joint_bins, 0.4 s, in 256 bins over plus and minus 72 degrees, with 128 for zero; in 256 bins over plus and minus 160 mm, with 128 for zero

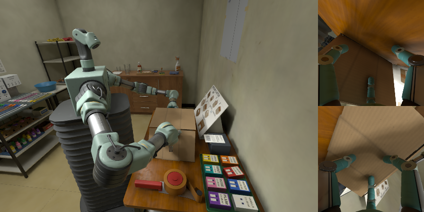R joints 43 77 -64 122 -96 43 129, 415 -245 121, 31 65 -70, 20 67 71, 70, tips 0 -48 147, 35 20 146, -35 21 147. L joints 58 21 -62 49 -98 101 25, 536 54 59, -31 -76 -57, 62 29 -73, 116, tips 0 62 147, 58 -33 146, -61 -35 146. Torso joints 348. Base. Camera 182 -881 662, 23 87 -44, 96 -27 -3

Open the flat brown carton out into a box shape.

131 135 125 142 87 148 148 108 128 132 128 131 130 129 125 130 129 135 128 122 145 118 114 94 217 128 122 129 128 128 128 132 131 128 128 128 128 128
